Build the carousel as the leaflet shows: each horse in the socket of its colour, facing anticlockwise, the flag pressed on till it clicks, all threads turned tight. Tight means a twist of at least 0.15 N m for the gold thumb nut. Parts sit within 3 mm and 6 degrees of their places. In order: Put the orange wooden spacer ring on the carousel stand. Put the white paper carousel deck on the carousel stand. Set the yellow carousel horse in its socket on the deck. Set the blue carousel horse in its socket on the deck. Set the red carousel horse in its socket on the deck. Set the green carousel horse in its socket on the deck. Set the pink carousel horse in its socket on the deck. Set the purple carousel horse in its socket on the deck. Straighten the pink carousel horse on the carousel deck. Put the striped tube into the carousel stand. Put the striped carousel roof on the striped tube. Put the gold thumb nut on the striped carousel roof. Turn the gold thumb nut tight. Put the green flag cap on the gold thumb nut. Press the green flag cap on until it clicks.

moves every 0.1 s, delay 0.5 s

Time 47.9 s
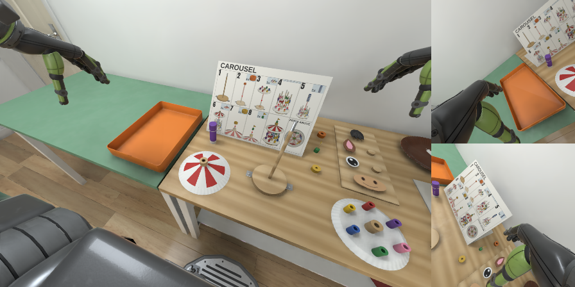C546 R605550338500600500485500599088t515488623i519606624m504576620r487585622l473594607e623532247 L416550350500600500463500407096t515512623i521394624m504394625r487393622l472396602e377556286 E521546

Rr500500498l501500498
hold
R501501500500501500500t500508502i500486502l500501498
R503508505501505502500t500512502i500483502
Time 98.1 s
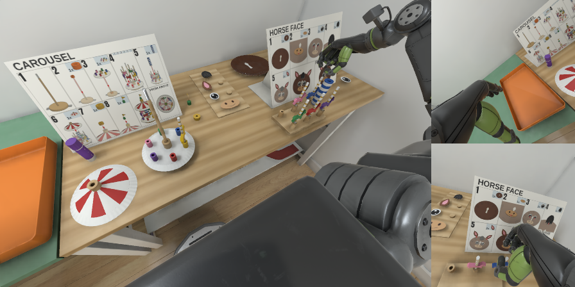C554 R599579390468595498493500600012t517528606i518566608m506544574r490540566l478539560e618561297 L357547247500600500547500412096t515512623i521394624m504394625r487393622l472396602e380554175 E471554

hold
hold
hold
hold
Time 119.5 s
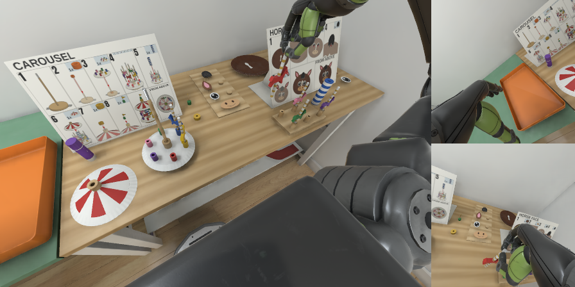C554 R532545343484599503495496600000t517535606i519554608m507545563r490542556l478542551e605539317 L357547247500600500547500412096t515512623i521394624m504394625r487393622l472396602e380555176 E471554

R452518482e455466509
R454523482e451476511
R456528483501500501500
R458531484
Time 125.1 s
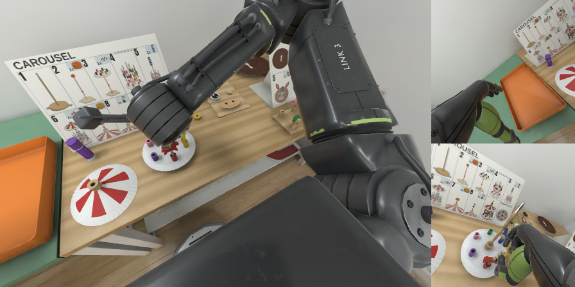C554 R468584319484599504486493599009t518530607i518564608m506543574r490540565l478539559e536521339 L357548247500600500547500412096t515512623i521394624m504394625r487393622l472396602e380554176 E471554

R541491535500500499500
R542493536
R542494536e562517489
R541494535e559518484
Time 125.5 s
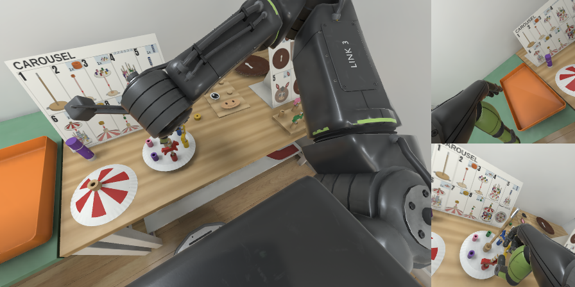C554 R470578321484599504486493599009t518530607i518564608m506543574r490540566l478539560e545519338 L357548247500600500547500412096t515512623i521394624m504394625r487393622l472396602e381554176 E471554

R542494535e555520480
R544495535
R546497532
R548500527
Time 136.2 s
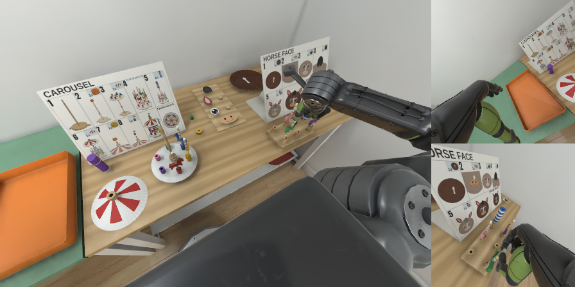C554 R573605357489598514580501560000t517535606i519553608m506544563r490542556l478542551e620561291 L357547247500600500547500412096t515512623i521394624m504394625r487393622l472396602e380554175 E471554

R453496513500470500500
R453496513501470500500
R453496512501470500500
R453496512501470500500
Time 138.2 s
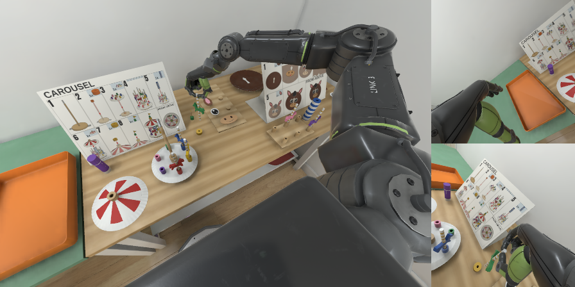C554 R476599377490598485406495534000t518535606i520553608m506544563r490543556l478542551e571544340 L357548247500600500547500412096t515512623i521394624m504394625r487393622l472396602e380555175 E471554

R477497458500470502500e468504503
R477497459499471501500
R481498466499475501500
R486500474500480501500
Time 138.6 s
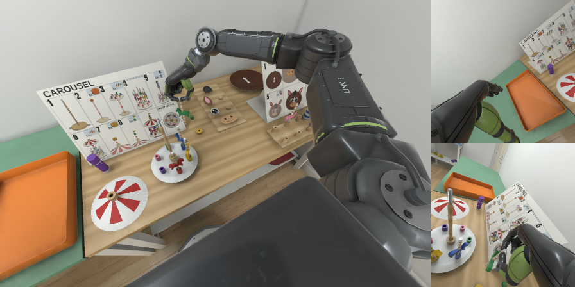C554 R462597364496598482401494490000t518535606i520553608m506544563r490543556l478542551e556547344 L357548246500600500547500412096t515512623i521394624m504394625r487393622l472396602e380554175 E471554

R493505484500489501500
R498510491
R501507497
hold
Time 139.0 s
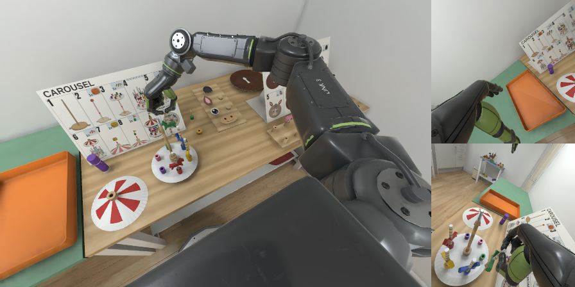C554 R454596349501598481411492454000t518535606i520553608m506544563r490543556l478542551e543549345 L357548246500600500547500412096t515512623i521394624m504394625r487393622l472396602e381554175 E471554

R501499500500500500500
hold
hold
hold
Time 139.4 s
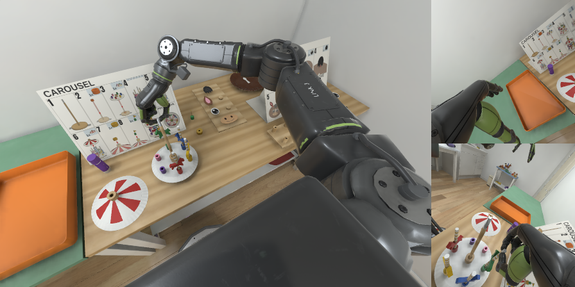C554 R452599345502598481416492446000t518535606i520553608m506544563r490543556l478542551e539552345 L357548247500600500547500412096t515512623i521394624m504394625r487393622l472396602e380554175 E471554

hold
hold
hold
R503499499
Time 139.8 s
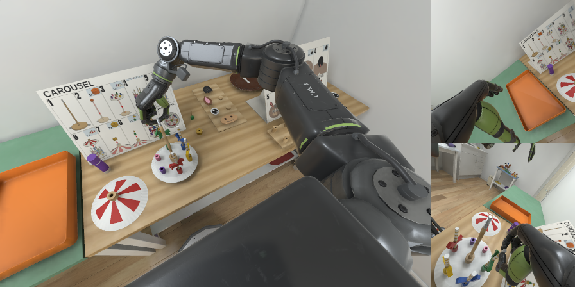C554 R452599345502598481416492446000t518535606i520553608m506544563r490543556l478542551e539552345 L357548247500600500547500412096t515512623i521394624m504394625r487393622l472396602e381554175 E471554

R503499498
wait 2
R501500500502501500500
R500502499503501501500
R500502499502501501500
hold
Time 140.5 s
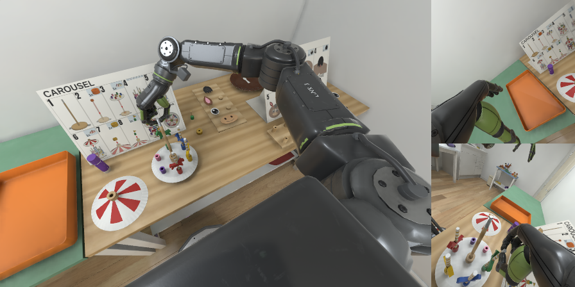C554 R452599344502598481416492446000t518535606i520553608m506544563r490543556l478542551e540552345 L357548247500600500547500412096t515512623i521394624m504394625r487393622l472396602e381554175 E471554

hold
hold
hold
R501502500
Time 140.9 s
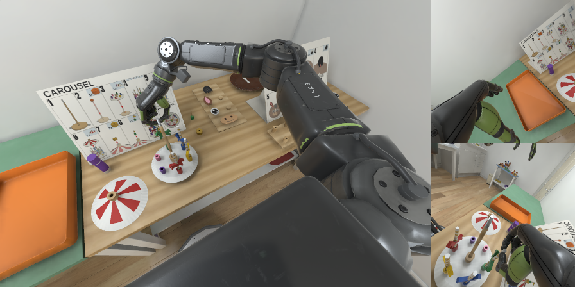C554 R452600344501599484416493447000t518535606i520553608m506544563r490543556l478542551e540552345 L357548247500600500547500412096t515512623i521394624m504394625r487393622l472396602e381554175 E471554

R501506501
R500510500e497501500
R501512500e497501500
R501512500e500505499
R501511499e500508499
R501506499
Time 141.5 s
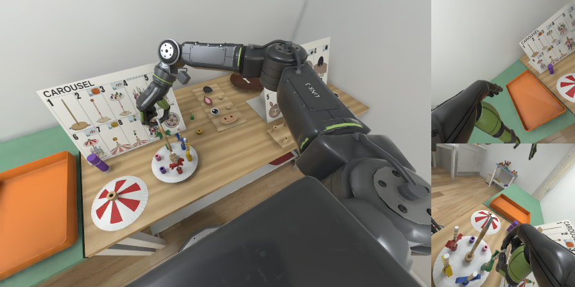C554 R451601345501599484416493447000t518535606i520553608m506544563r490543556l478542551e540553345 L357548247500600500547500412096t515512623i521394624m504394625r487393622l472396602e381554175 E471554

hold
hold
hold
hold
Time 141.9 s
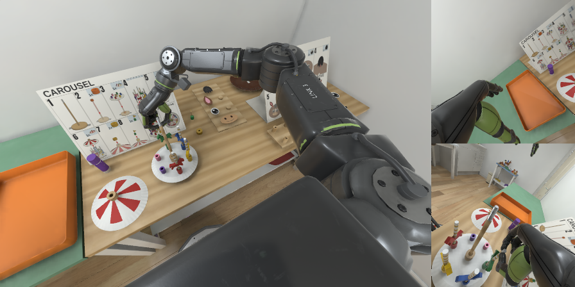C554 R451607345501599484416493447000t518535606i520553608m506544563r490543556l478542551e539554345 L357548247500600500547500412096t515512623i521394624m504394625r487393622l472396602e381554175 E471554

Rt501504499i500496498
Rt500501500i500499500
Rt500499500i500501500
Rt500496501i500503500
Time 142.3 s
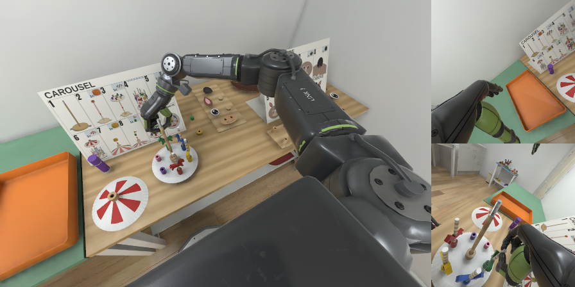C554 R451609345501599484416493447000t518535606i520553608m506544563r490543556l478542551e539556345 L357549246500600500547500412096t515512623i521394624m504394625r487393622l472396602e381555174 E471554

Rt500494501i500505499
Rt500491499i499512499m500499505r500498504l501498504
Rt500497499i499509500m500500506r500499504l500499503
Ri498505500m500500506r500498507l501498506
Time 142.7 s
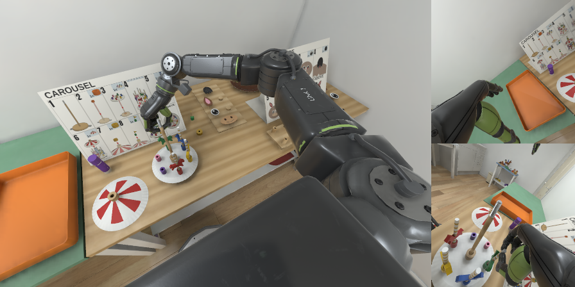C554 R451609345501599484416493447000t518534606i520554608m506544563r490543556l478542551e539556345 L357549247500600500547500412096t515512623i521394624m504394625r487393622l472396602e381555174 E471554

Rm500500506l500499503
Rr500499505l500500503
Rm500500503r500500502l500500502
Rr500500502
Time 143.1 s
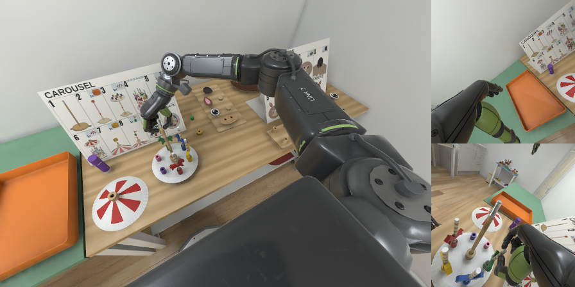C554 R451609345501599484416493447012t518526606i519563607m506544566r490541558l478540553e539556345 L357549247500600500547500412096t515512623i521394624m504394625r487393622l472396602e381555175 E471554

R502497500m500500501l501500501
R502489500l501500501
R504481500
R519482504502501500500
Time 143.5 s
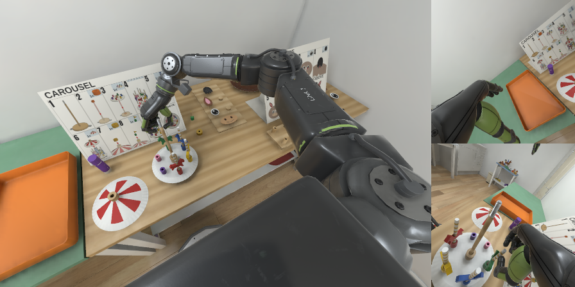C554 R451609345501599484416493447012t518528606i517565608m506544573r490540565l478540557e539556345 L357549247500600500547500412096t515512623i521394624m504394625r487393622l472396602e381555174 E471554

R536488509503501501500
R548493513503500502500e543495500
R553498514502499501500e544497497
R553500514502500501500e544499493
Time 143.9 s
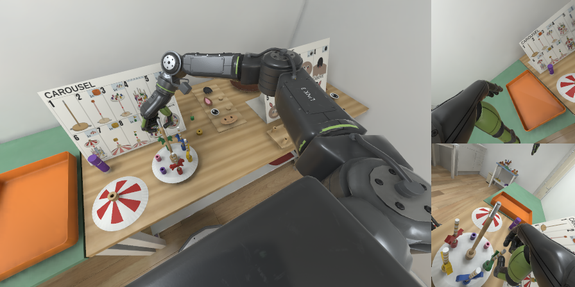C554 R452605345501599484416493447012t518528606i517566608m506543574r490540566l479539559e540554345 L357549247500600500547500412096t515512623i521394624m504394625r487393622l472396602e381555174 E471554

R552500513503500501500e543501491
R553499513503499501500e542501488
R553500513503499501500e539500487
R553500514503500501500e537500485
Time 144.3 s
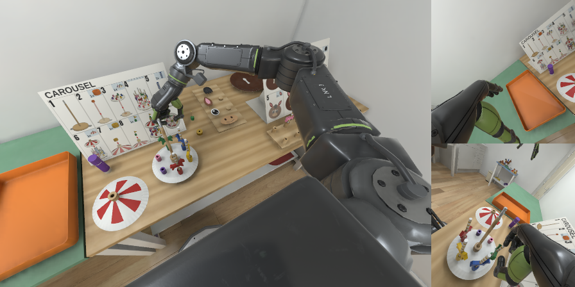C554 R467602349500599488415493447012t518528606i517566608m506543574r490540566l479539559e558552344 L357549247500600500547500412096t515512623i521394624m504394625r487393622l472396602e381555174 E471554

R553500514503500500500e534500484
R553500514503500500500e532500483
R553499514503500501500
R553499514503500501500
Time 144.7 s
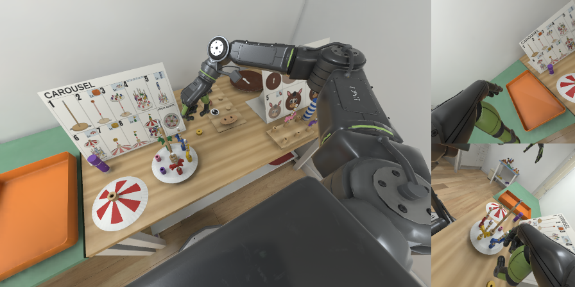C554 R489602355498600493416494446012t518528606i517566608m506543574r490540566l479539559e576552339 L357549246500600500547500412096t515512623i521394624m504394625r487393622l472396602e381555174 E471554

R553500513503500501500
R553499513503499501500
R552499513503499501500
R552500513503500500500
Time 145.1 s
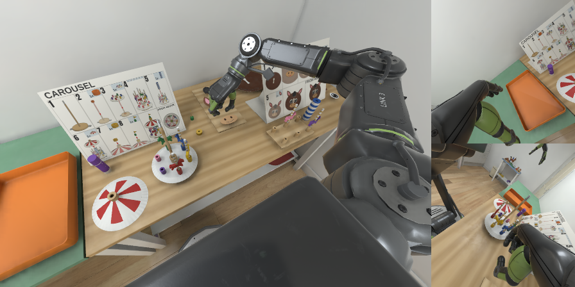C554 R512603362496600498416496446012t518528606i517566608m506543574r490540566l479539559e591552331 L357549247500600500547500412096t515512623i521394624m504394625r487393622l472396602e380555174 E471554

R552500513503500500500
R552500513503500501500
R552500514503500501500
R552499514503500501500
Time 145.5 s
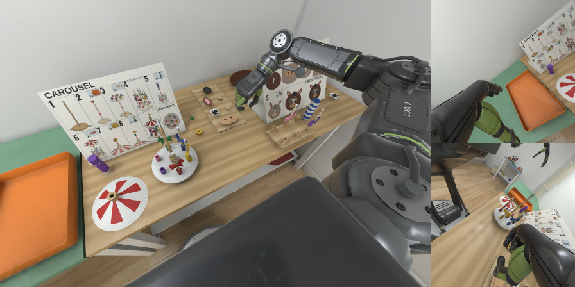C554 R534603368494600503416496446012t518528606i517566608m506543574r490540566l479539559e600553323 L357549247500600500547500412096t515512623i521394624m504394625r487393622l472396602e380555175 E471554

R551500513503500500500
R548500512503500500500e500497500
R542501510503500500500e498498503
R527507507502499500500e497501504
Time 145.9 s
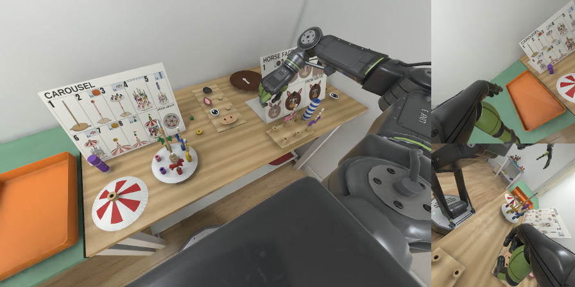C554 R559603375492599508416498446012t518528606i517566608m506543574r490540566l479539559e605553319 L357549247500600500547500412096t515512623i521394624m504394625r487393622l472396602e380555175 E471554

R513513503e497502504
R504509501
hold
hold
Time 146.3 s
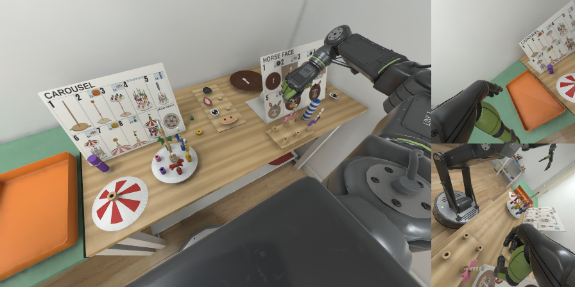C554 R578604380490599512416498446012t518528606i517566608m506543574r490540566l479539559e605553318 L357549247500600500547500412096t515512623i521394624m504394625r487393622l472396602e380555174 E471554

hold
hold
hold
R499499500
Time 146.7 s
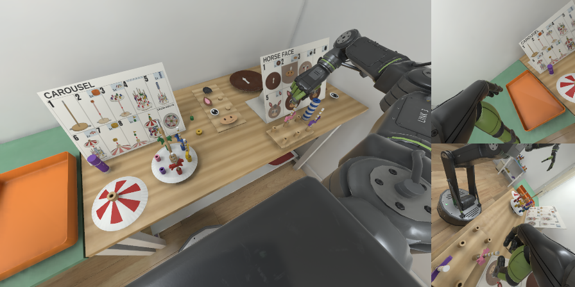C554 R584607381490599513417499445012t518528606i517566608m506543574r490540566l479539559e604553319 L357548247500600500547500412096t515512623i521394624m504394625r487393622l472396602e380555175 E471554

R498499500
hold
hold
R499499499
hold
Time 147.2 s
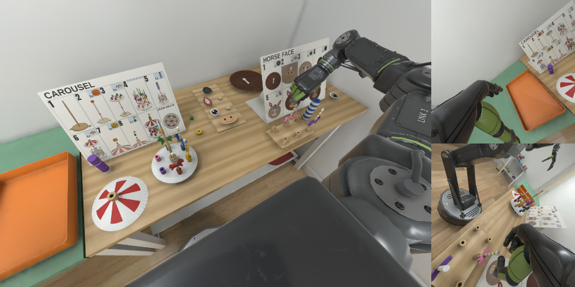C554 R584607381491599513417499445012t518528606i517566608m506543574r490540566l479539559e604553320 L357548247500600500547500412096t515512623i521394624m504394625r487393622l472396602e380555175 E471554

R500500499
R500506499
R500512499501500500500
R500515499
R500513499
